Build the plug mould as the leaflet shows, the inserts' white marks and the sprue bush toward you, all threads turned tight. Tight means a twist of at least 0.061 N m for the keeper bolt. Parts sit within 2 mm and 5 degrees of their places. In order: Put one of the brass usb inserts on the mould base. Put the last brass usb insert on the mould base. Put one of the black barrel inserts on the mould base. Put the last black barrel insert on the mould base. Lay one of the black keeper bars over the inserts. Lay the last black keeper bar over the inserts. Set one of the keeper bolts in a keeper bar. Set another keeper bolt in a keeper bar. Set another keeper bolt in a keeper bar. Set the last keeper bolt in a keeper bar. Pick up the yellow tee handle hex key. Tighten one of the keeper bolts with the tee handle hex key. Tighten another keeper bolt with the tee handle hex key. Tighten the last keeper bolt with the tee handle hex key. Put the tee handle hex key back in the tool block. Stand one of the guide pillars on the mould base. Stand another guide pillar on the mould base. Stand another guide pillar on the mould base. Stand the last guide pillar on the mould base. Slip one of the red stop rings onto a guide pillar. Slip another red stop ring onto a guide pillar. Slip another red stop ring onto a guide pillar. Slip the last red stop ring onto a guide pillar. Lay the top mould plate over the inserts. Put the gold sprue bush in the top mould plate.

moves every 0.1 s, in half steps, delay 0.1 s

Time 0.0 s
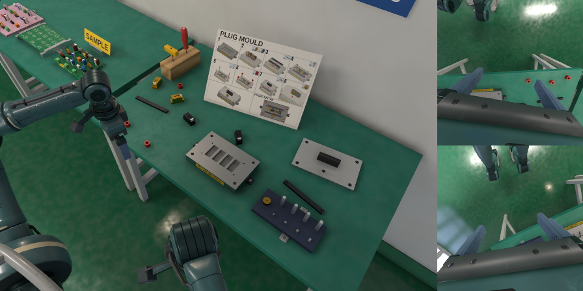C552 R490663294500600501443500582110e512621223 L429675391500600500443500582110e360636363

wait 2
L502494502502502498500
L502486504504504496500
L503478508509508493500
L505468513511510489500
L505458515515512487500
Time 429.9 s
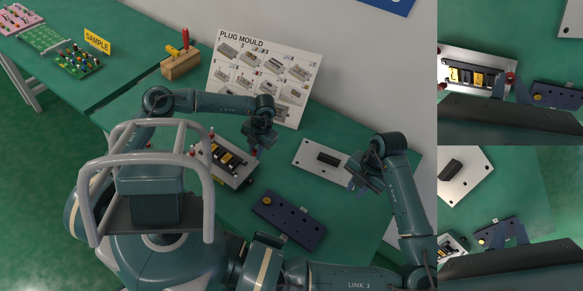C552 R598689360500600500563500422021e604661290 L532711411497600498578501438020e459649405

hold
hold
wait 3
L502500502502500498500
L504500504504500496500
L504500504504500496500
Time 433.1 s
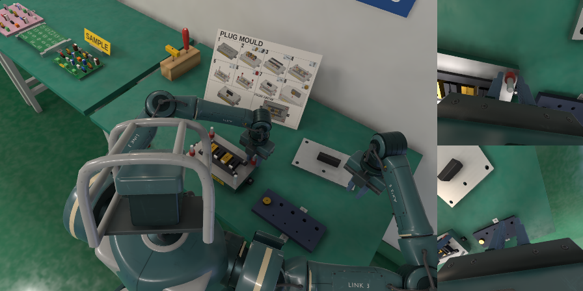C552 R598689360500600500563500422021e604661290 L532724411499600501578501438030e459655407

R503512532500478500500 L498448500e495468491
R505518549500462500500 L494418501
R506522561500448500500 L482400504500500500506
R506522565500438500500 L445414513
R506522563500432500500 L408448521
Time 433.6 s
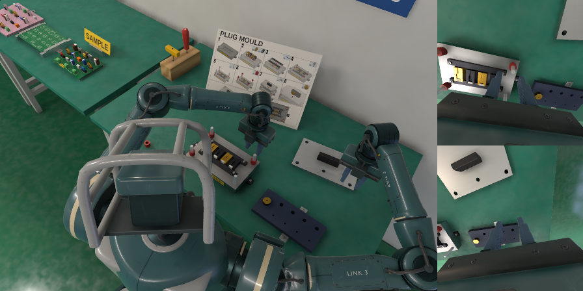C552 R600694374500600499588500453032e604658302 L526703413500600501578501438036e452643406

R506520559502428500500e495490550 L387484527
R507520557502428500500e493490548 L381510531
R507520557500428500500 L377520530
R507522557500428500500 L377522530
R506520559502426500500 L377522530
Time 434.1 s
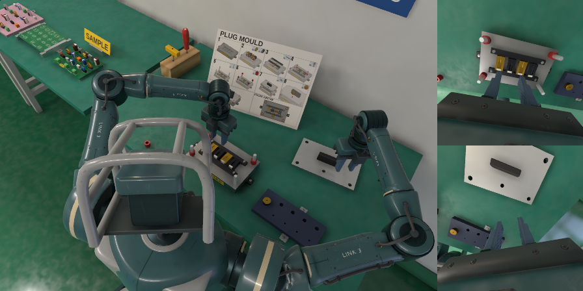C552 R601700390500600499598500520032e601657317 L493704420500600501578500438036e419642413

R507520557502428500500 L377522530e384516491
R506520559500428500500 L376522532500498500500
R506522561500430500500 L378522533
R506524563500434500500 L376522532
R506528559500444500500 L379520531
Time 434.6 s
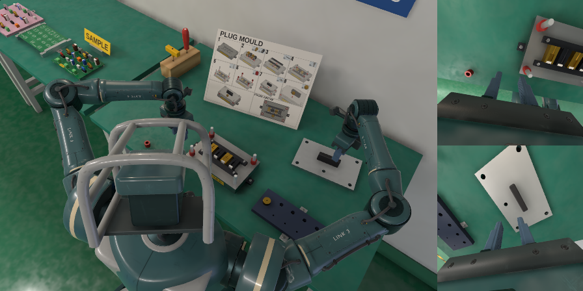C552 R603706407500600499564501577032e596659333 L459710428501600501579500438036e387650407

R506538547502462500500 L381520529e406534453
R503544532502478498500 L389522528
R502540516 L416532522
R501532506500498500500 L442544515
R502520502 L471542509
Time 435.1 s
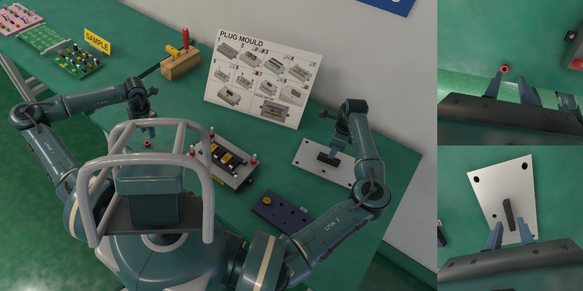C552 R604716415500600500547500588032e592664341 L433718433501600500579499438036e368660396

R500506500 L492534503
L498520502
hold
hold
hold
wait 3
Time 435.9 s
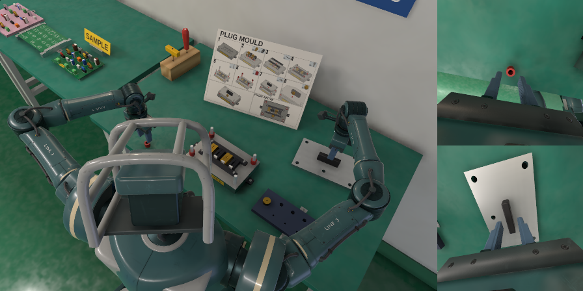C552 R604717415500600500548500588032e593664341 L431723434500600500579500438036e367661396

L502522498
L502544498
L502546500
L502534500
L500520500
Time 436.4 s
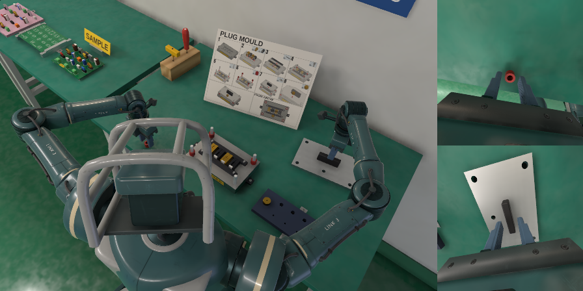C552 R604717415500600500548500588032e593664341 L432732434500600500579500438036e368664397

hold
hold
L500500500500500500464
hold
hold
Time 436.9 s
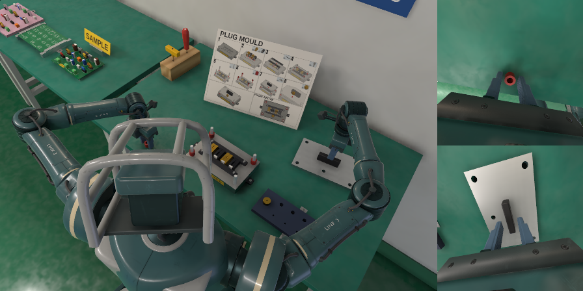C552 R604717415500600500548500588032e593664341 L432733434500600500579500438023e368664397

hold
hold
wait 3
L500478500
L502454498e500482496
L511428493e502472496
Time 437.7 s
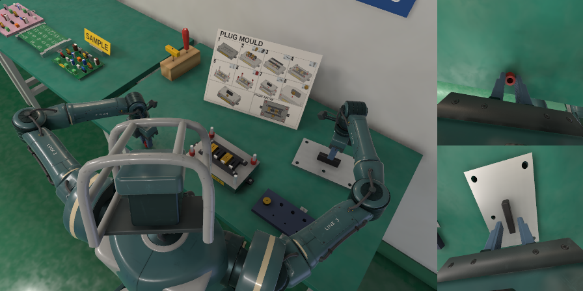C552 R604717415500600500548500588032e593664341 L432729434500600500579500438020e368662397

L521408486502500502500e510466501
L541408474
L564416462
L583440454498500500500
L594464447498500500500e569450531
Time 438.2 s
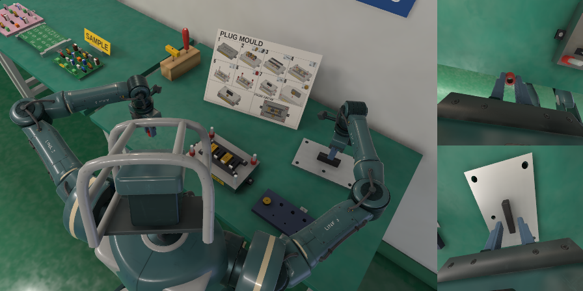C552 R604717415500600500548500588032e593664341 L444706427500600501579501438020e376651401

L598484443
L602494441498500500500
L604498442
L604500442498500500500e602466522
L602500441e605468514
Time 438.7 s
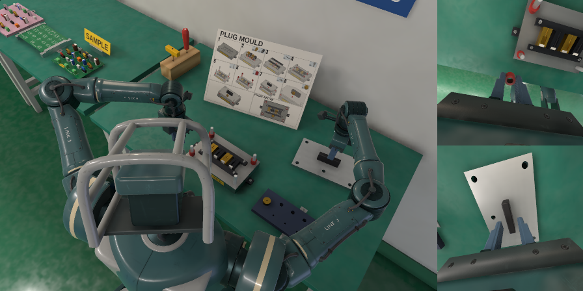C552 R604717415500600500548500588032e593664341 L472702412498600500579501438020e402640409

L602498443498500498500e606476506
L604498442e610482501
L602498443498500500500e609486492
L597500447
L591504448
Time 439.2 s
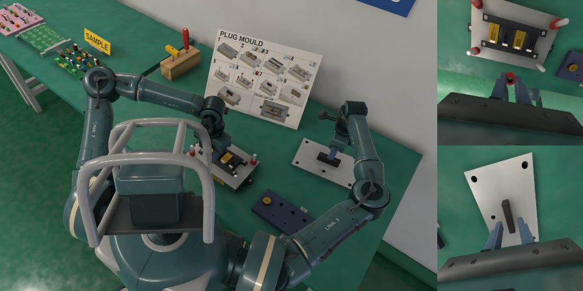C552 R604717415500600500548500588032e593664341 L501702397498600499579501438020e432635408

L570518462
L546534476
L523538488
L508530497
L502516500
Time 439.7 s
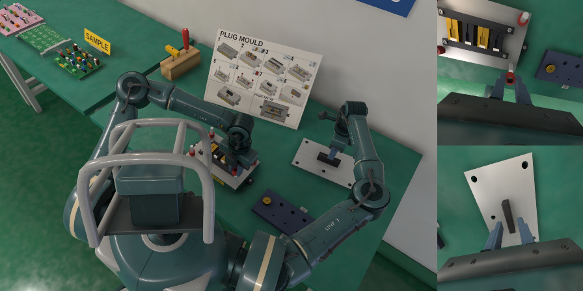C552 R604717415500600500548500588032e593664341 L515709389498600500579501439020e445638406

L500506502
hold
hold
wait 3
L500502500
L500506500498500500500
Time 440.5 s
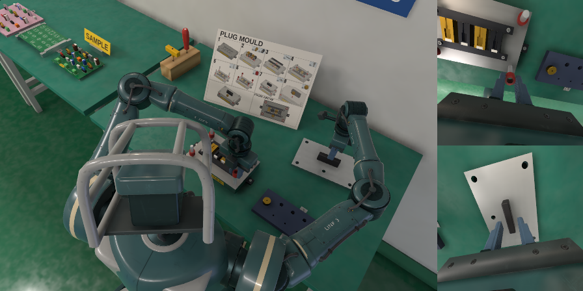C552 R604717415500600500548500588032e593664341 L515710389498600500579501438020e445639407

L500508500
L500508500
L500510500
L500510500
L500500500
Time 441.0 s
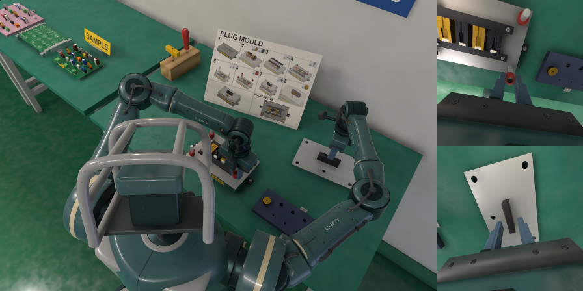C552 R604717415500600500548500588032e593664341 L515712390499600499579500439020e445640407

hold
hold
hold
hold
hold
L500500500496500502500
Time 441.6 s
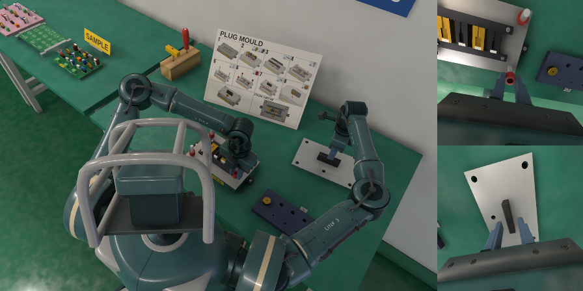C552 R604717415500600500548500588032e593664341 L515712389498600499579500438020e445640407

L498500500487500511500
L498500500483500514500
L500502500489500509500
hold
L500502500
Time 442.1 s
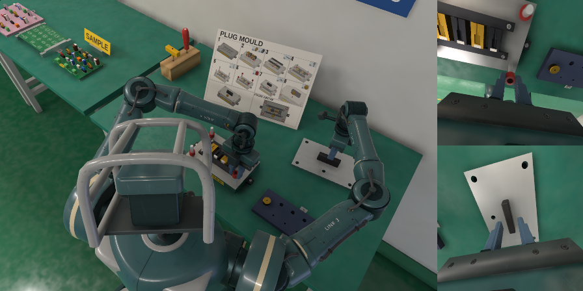C552 R604717415500600500548500588032e593664341 L515712389491599489579500438020e448643408

L500504500
L500506500
L500506500
L500504500
hold
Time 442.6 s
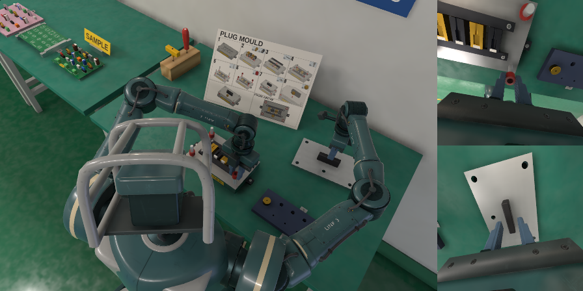C552 R604717415500600500548500588032e593664341 L515713389491599489579500438020e448644408

hold
L500518500
L500536500
L500540500
L500538498
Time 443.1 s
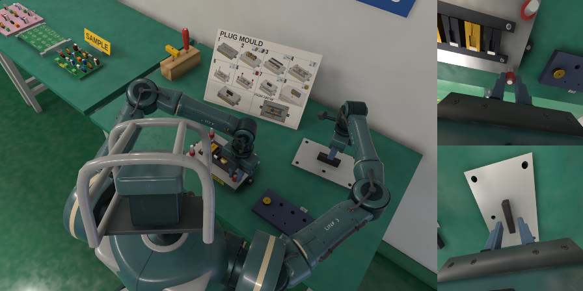C552 R604717415500600500548500588032e593664341 L515720389491599489579500439020e449646409

L498528500
L498516500
L498508500
hold
hold
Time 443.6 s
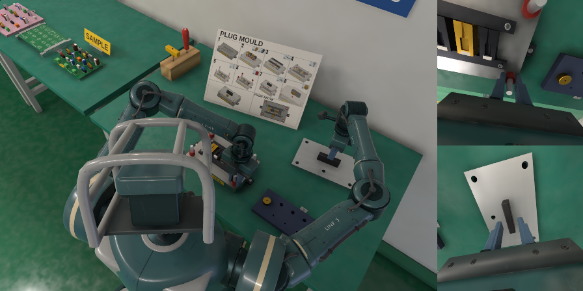C552 R604717415500600500548500588032e593664341 L515724389492599490579500438020e449648410

L498500500500500502510
hold
L500500500
hold
hold
hold
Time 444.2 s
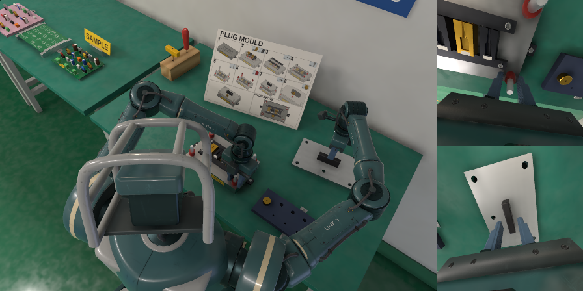C552 R604717415500600500548500588032e593664341 L515724389491599489579501438030e450648410

R498514500 L500476500
R496530500 L500448500
R496538498 L498418500
R498538498 L492396501
R500534500 L481388508
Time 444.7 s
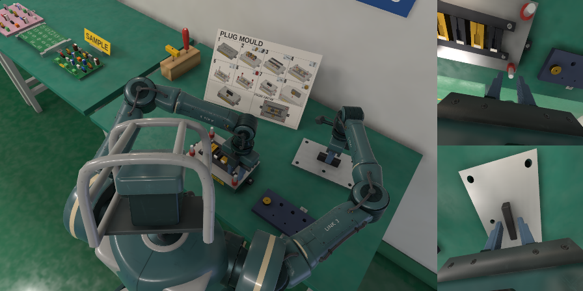C552 R603724415500600500548500588032e593668341 L514707389491599489579500438030e446641408

R500526500500500500468 L464388517
R500514500 L439402528502500500500
L416424538502500498500e410468499
L401454547502500498500e395484504
L393478552504500498500e387502507
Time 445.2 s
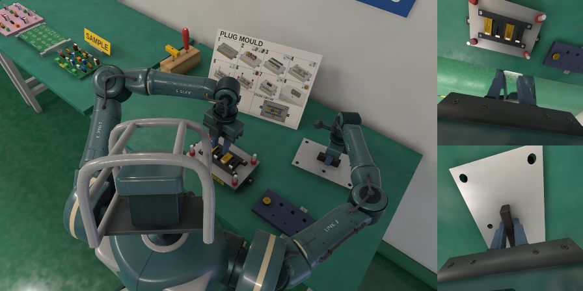C552 R603728415500600500548500588016e593669341 L496683398493599491579500439030e425632407

L388498554504500498500e383516505
L386510553504500498500
L388514554504500498500
L388514554504500496500
L386516555506500497500
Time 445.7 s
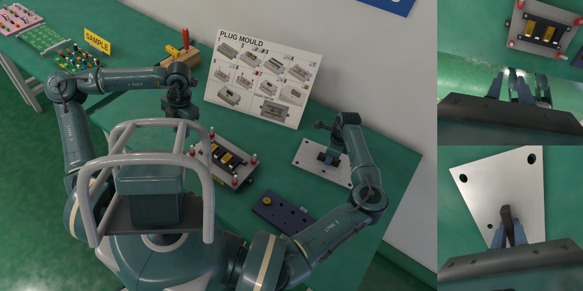C552 R603728415500600500548500588016e593669340 L464685412497600494579499439030e393640405

L388516556506500499500e403544469
L388514556504500498500e411544461
L388512554504500498500e421548460
L388512554504500498500e430550459
L390514554504500498500e440546458
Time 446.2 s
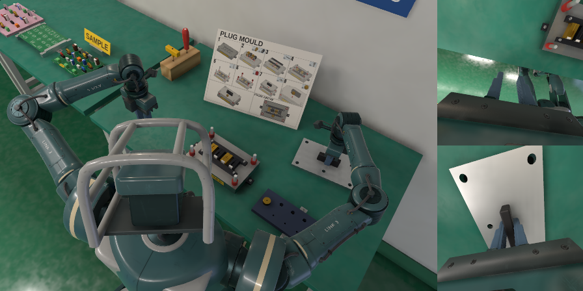C552 R603728415500600500548500588016e594669340 L433688426500600498579499438030e368654395

L403512547504500500500
L420510539
L443506529
L462504520502500500500
L481502510
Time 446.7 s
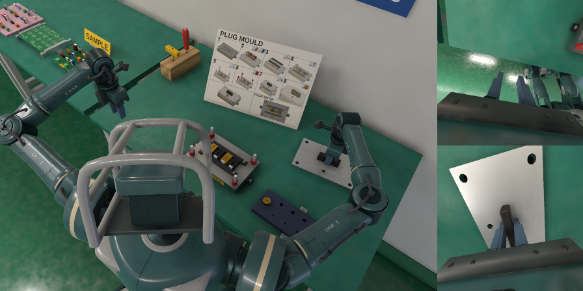C552 R603728415500600500548500588016e594669340 L413691434501600500579499438030e360661388

hold
hold
hold
hold
R500482500
R498462500
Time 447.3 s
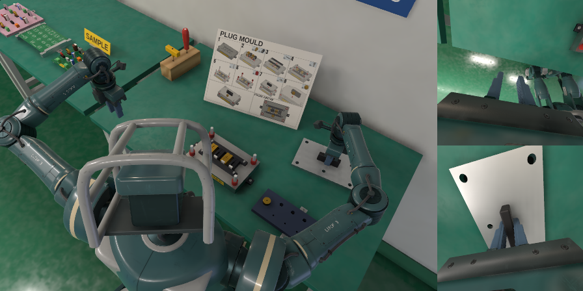C552 R603728415500600500548500588016e593669340 L413691435500600500579500438030e360662388

R494434501
R488410501 L498500498
R480404500
R468410499
R454420496
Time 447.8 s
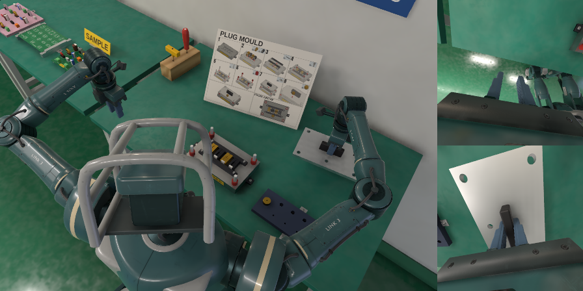C552 R599707415500600500548500588016e592661340 L413691435500600500579500438030e360662388

R442430492500502500500
R431444491500504500500
R421456490502504500500e497474494
R417470490502504500500e496478496
R417480490500504500500e494486501
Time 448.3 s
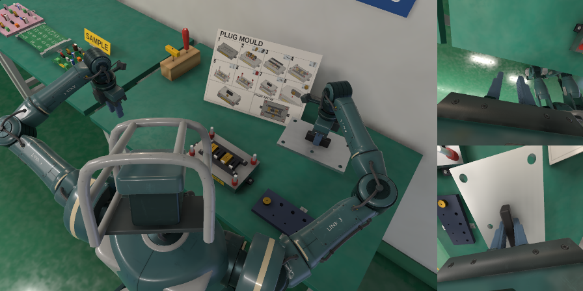C552 R579695412500600500551500586016e591654339 L413691435500600500579500438030e360661388

R415488490500504500500e491488507
R413492490500504500500e489488511
R413492490500504500500e487490513
R413492490500504500500e482488518
R411492489500504502500e480486520
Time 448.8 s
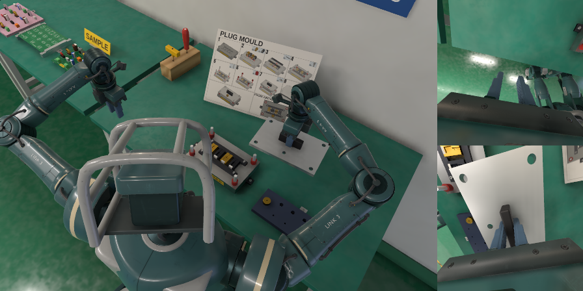C552 R556694409501600500555500584016e588651342 L413691435500600500579500438030e360662388

R413492490500504502500e478484522
R415494490500504500500e473486526
R415494490500504500500e471486525
R415492490500504500500e467484527
R415492488500504500500e463484531
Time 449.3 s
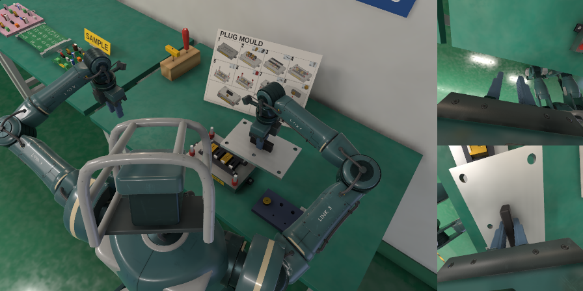C552 R532694406500600500559500581016e580647350 L413691435500600500579500438030e360662388

R415494488500504500500e461486530
R415494490500504500500e457484530
R413492490500504500500e453486532
R413494490e449486531
R417498490502502500500e449488527
